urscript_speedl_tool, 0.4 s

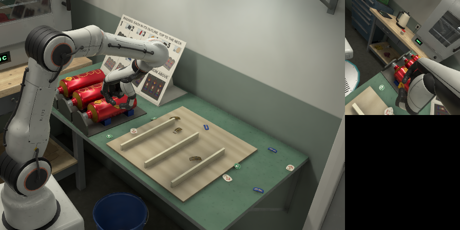R -147 835 1308, 0 100 0, -87 0 50, 5, tips 25 48 154, 25 86 156, 9 62 97, -14 58 86, -31 57 78. Base. Camera 949, 4 55 84, 100 -7 0

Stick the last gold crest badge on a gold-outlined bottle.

speedl(in_tool([-0.062, 0.280, -0.005, 0.01, 0.02, -0.61]), a=5)
rq_move(255)
set_thumb([0.002, 0.002, -0.002])
set_index([0.002, -0.005, -0.003])
set_middle([0.000, 0.000, 0.000])
set_ring([0.000, 0.000, 0.000])
set_little([0.000, 0.000, 0.000])
set_base([0.000, 0.000, 0.000])
